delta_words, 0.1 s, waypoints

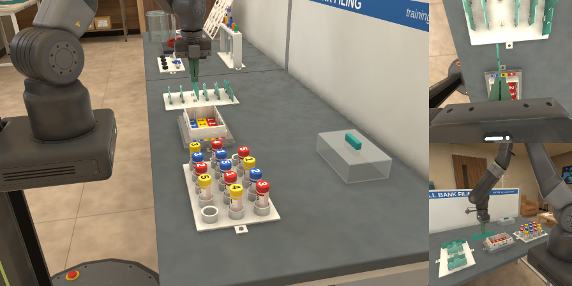R -76 360 1170, -1 100 3, 98 0 19, 1. Base. Camera 502, -1 46 89, 100 3 0

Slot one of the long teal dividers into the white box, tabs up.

R right 10 near 102 tipnear 2 close 1 B500499500
